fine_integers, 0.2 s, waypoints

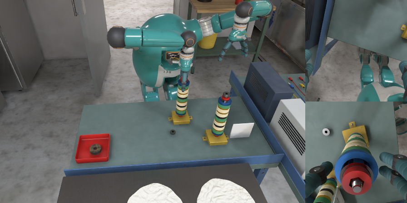R 414 -73 243, -1 0 -100, -89 47 0, 70, tips 0 -44 145, 12 43 147, -12 43 147. L 380 216 323, 0 0 -100, 2 -100 0, 126, tips 0 75 145, 12 -74 146, -12 -74 146. Base. Camera 1254 -534 913, -73 26 -64, 34 94 -1
41412,-7273,24325,16212,-26835,-9,6997,0,-4410,14538,1151,4291,14666,-1152,4303,14668,38023,21600,32265,31385,264,73,12610,0,7533,14550,1152,-7397,14637,-1151,-7382,14642,0,0,0

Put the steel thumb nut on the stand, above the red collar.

41590,-7384,28325,16349,-26797,114,5187,0,-3210,14538,1151,3091,14666,-1151,3103,14668,38032,21584,32263,31384,264,77,12610,0,7519,14531,1152,-7399,14668,-1151,-7384,14673,3,0,0
